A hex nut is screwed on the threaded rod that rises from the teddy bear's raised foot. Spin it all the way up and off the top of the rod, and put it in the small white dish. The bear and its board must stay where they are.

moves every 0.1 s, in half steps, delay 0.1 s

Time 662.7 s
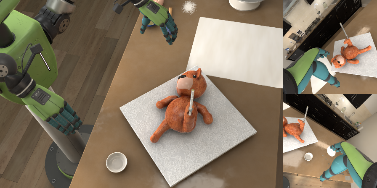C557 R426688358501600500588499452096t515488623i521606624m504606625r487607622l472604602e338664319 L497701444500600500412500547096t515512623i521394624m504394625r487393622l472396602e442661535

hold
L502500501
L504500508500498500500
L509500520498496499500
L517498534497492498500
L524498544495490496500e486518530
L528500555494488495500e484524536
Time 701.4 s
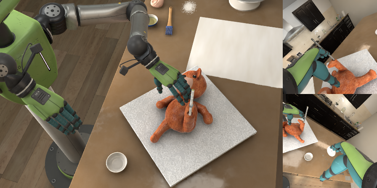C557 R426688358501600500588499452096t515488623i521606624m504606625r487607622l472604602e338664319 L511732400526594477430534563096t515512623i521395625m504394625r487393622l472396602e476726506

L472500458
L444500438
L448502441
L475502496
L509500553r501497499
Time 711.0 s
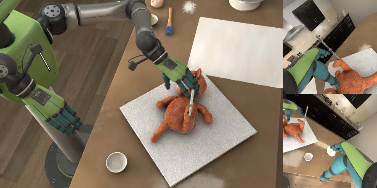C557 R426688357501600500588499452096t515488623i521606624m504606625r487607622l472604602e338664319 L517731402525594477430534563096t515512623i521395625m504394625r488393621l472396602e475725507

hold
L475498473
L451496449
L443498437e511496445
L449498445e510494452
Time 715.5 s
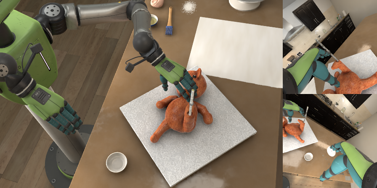C557 R426688358501600500588499452096t515488623i521606624m504606625r487607622l472604602e339664319 L513729397525594477430534562096t515512623i519398625m504394625r488393621l472396602e476725503

L477502497
L512500553
L549500567e489492563
L563500540
L523500493
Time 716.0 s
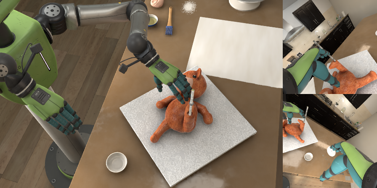C557 R426688358501600500588499452096t515488623i521606624m504606625r487607622l472604602e339664319 L511729400526594477430534563096t515512623i521395625m504394625r488393621l472396602e476725505

L475498457
L446498437
L446498442
L474502495
L511502554
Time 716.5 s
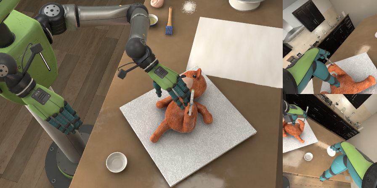C557 R426688358501600500588499452096t515488623i521606624m504606625r487607622l472604602e339664319 L507729391525594477430534562096t515512623i521395625m504394625r487394622l472396602e477725497

L549500567e489494563
L564498538
L525500491
L474500456
L444500438
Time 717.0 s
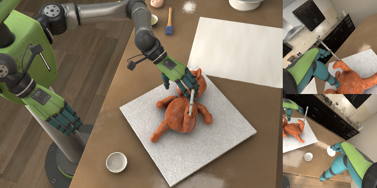C557 R426688358501600500588499452096t515488623i521606624m504606625r487607622l472604602e339664319 L516729400525594477430534563096t515512623i519396625m504394625r488393621l472396602e476725505

L448500443
L475500496
L510500551
L548500566e490494561
L564500538e493492535
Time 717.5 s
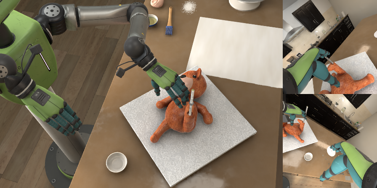C557 R426688358501600500588499452096t515488623i521606624m504606625r487607622l472604602e338664319 L508729396526594477430534563096t515512623i521395625m504394625r488393621l472396602e476725502

L526500493
L472498458
L443498437
L446500442
L475502496
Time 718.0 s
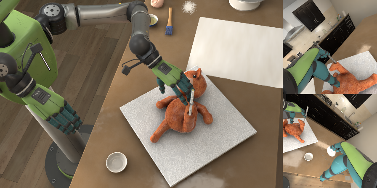C557 R426688358501600500588499452096t515488623i521606624m504606625r487607622l472604602e339664319 L510728394525594477430534562096t515512623i521396625m503397625r487393621l472396602e477725500

L510500551
L549500567e489494563
L565500541
L526500493
L472498455
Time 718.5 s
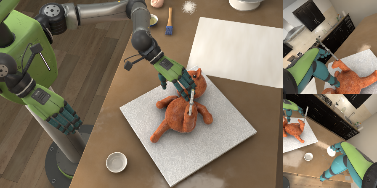C557 R426688358501600500588499452096t515488623i521606624m504606625r487607622l472604602e339664319 L515729401525594477430534563096t515512623i521395625m504394625r488393621l472396602e476724506

L444498438
L448498443
L475502496m502496500
L510502551
L549500567e489494563
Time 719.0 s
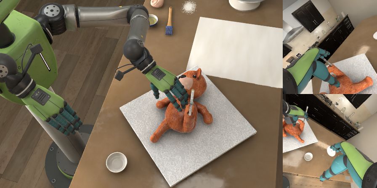C557 R426688357501600500588499452096t515488623i521606624m504606625r487607622l472604602e338664319 L507728392525594477430534563096t515512623i521395625m504393625r488393621l472396602e477725498

L566498542e493492538
L549500518e496496518
L516500505
hold
hold
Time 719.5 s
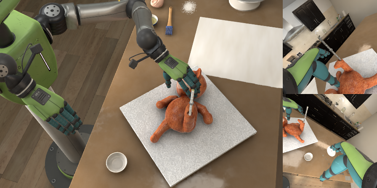C557 R426688358501600500588499452096t515488623i521606624m504606625r487607622l472604602e339664319 L518728402525594477430534563096t515512623i521395625m504393625r488393621l472396602e476724507

L476498476
L453498450
L443498437
L448500443
L477502497
